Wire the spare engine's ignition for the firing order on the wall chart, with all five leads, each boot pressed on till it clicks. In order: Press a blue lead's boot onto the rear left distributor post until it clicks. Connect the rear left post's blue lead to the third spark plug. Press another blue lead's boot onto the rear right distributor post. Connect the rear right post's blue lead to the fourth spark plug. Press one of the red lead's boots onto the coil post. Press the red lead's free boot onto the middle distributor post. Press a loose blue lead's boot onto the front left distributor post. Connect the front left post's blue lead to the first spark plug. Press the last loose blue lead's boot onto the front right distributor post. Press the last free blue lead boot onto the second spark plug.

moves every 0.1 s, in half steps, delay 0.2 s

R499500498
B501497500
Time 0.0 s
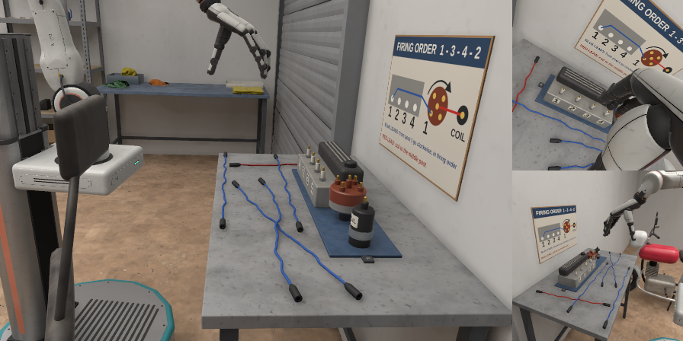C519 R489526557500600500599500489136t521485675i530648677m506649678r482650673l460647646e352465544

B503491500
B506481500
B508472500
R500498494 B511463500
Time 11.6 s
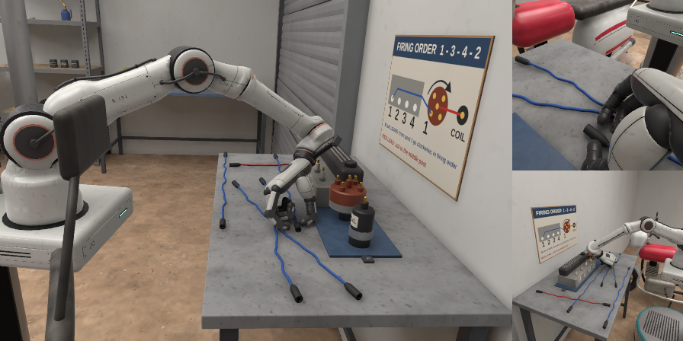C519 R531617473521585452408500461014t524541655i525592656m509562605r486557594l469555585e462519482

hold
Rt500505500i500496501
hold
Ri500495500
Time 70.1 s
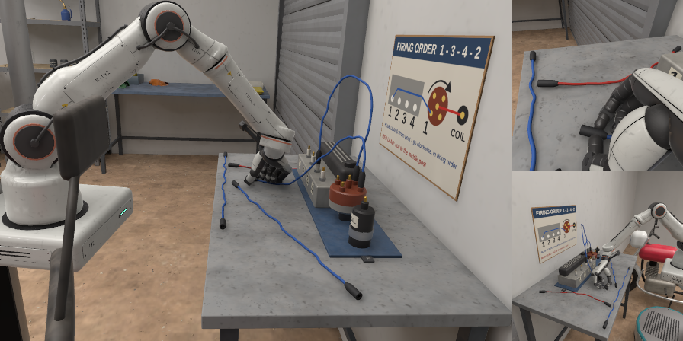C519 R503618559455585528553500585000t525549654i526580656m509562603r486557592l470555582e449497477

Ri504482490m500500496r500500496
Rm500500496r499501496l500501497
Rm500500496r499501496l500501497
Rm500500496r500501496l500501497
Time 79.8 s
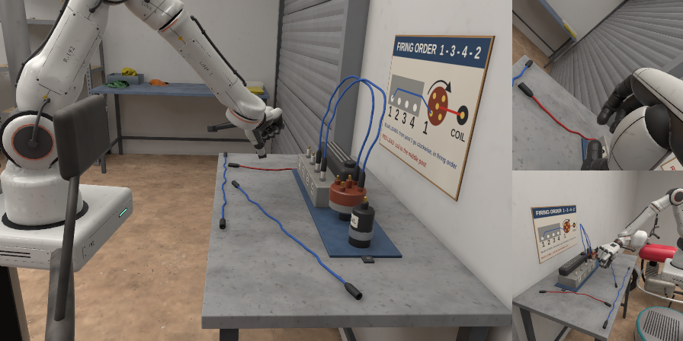C519 R511586554524587544508454588014t524541654i524593657m509562605r486557593l470555584e427475465

R463526564491492547500
R462530567486494546500
R463534569482496542500
R463538569479498539500
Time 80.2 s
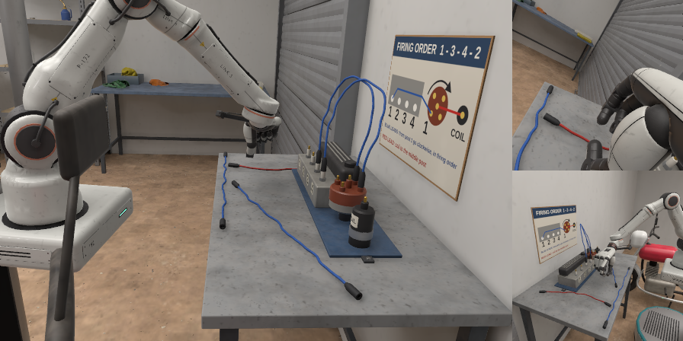C519 R500592567489591540517462591014t524541654i524593657m509562605r486557593l470555584e435482473

R465542568477500535500
R468546565475502529500
R474546553480504521500
R481544540486502514500
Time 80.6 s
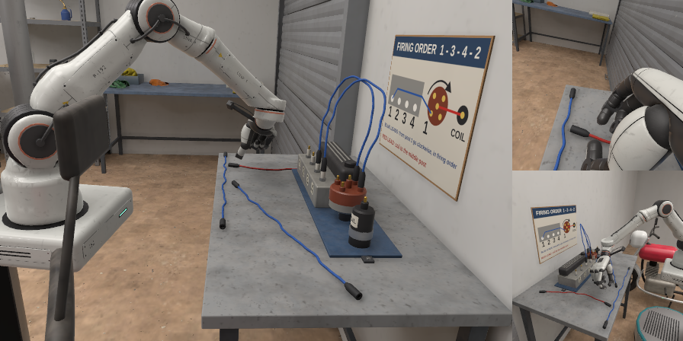C519 R491601582459588523523485596014t524541654i524593657m509562605r486557593l470555584e442494485

R490534523494502507500
R496524512
R497510503
R498500501501500497500
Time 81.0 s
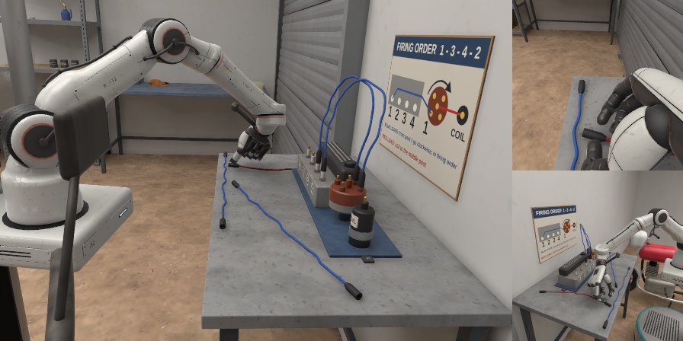C519 R487611590448585512524501597014t524541654i524593657m509562605r486557593l470555584e446505494

hold
hold
hold
R498500501
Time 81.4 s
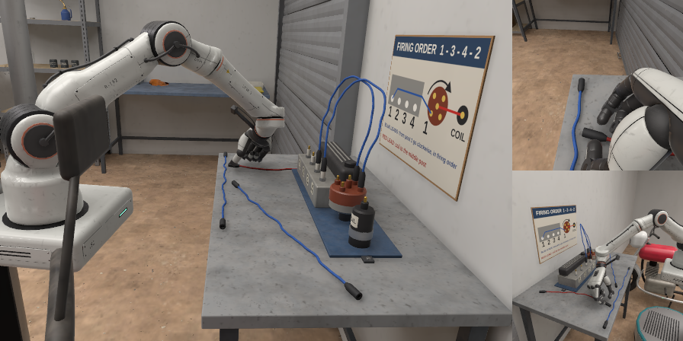C519 R487612591449585513525500597014t524541654i524593657m509562605r486557593l470555584e446506495

R498504505501498502500
R497504508
R497504508500498500500
R497506503
R497510499
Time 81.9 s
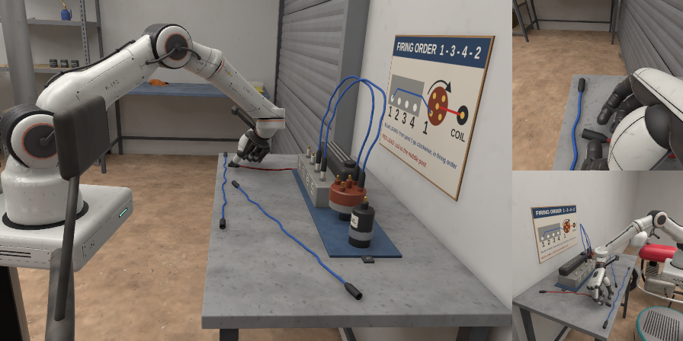C519 R487613592448585512524500597014t524541654i524593657m509562605r486557593l470555584e447508496

R499510498
R499508498
R499508498
R497510499
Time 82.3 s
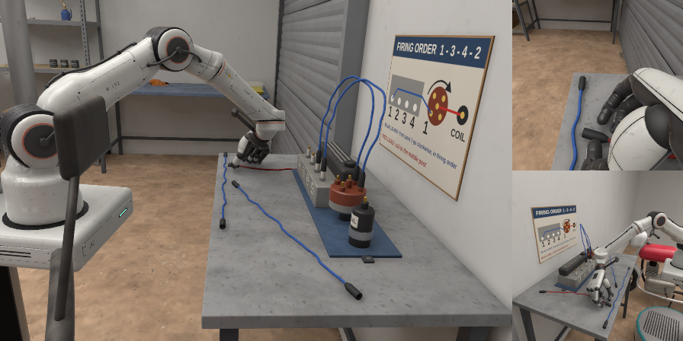C519 R486615593448585512523500597014t524541654i524593657m509562605r486557593l470555584e447509496

R497510499
R497508499
R499508498
R499512496
